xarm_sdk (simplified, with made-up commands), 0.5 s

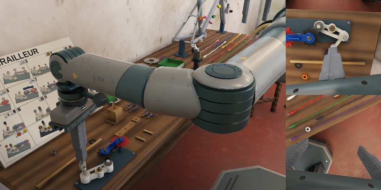R 326 -500 1009, 0 0 -100, -56 -83 0, 128. L 456 694 845, 0 0 -100, -18 98 0, 0. Base. Camera 3 1075 1323, 49 -74 -46, -83 -56 0
right.set_servo_cartesian([326.4, -499.8, 1009.2, -179.9, -0.1, -34.4])
right.set_gripper_position(850)
left.set_servo_cartesian([456.3, 693.9, 845.2, 179.9, 0.2, -169.8])
left.set_gripper_position(0)
base.move(0.0, 0.0, 0.0)

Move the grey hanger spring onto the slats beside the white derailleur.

right.set_servo_cartesian([326.4, -499.6, 1009.4, -179.9, -0.1, -34.4])
left.set_servo_cartesian([456.4, 693.8, 845.2, 179.9, 0.1, -158.9])
left.set_gripper_position(146)
base.move(0.0, 0.1, 0.0)
